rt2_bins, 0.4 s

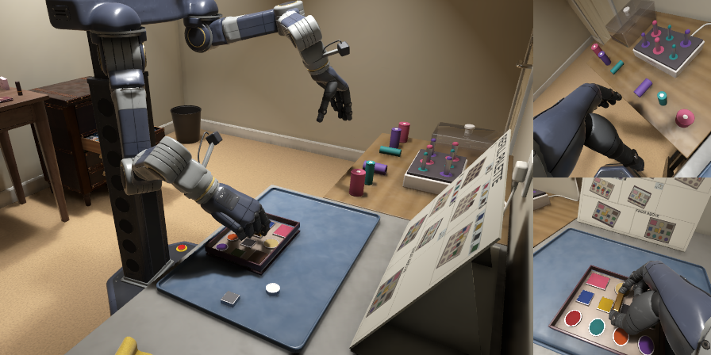R 508 -387 45, 10 45 -89, 99 -16 3, 19, tips 16 24 124, 15 69 125, 7 45 63, -10 42 56, -22 42 51. L 584 5 183, 7 -22 -97, -47 -87 16, 96, tips 15 12 123, 21 -106 124, 4 -106 125, -13 -107 122, -28 -104 102. Base. Camera 794 -1065 529, -32 84 -44, 93 36 1

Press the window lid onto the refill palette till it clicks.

0 128 128 124 128 128 128 246 128 128 128 128 128 128 128 128 128 128 128 128 128 128 128 128 128 128 128 128 128 0 128 128 128 128 128 128 128 128 128 128 128 128 128 128 128 128 128 128
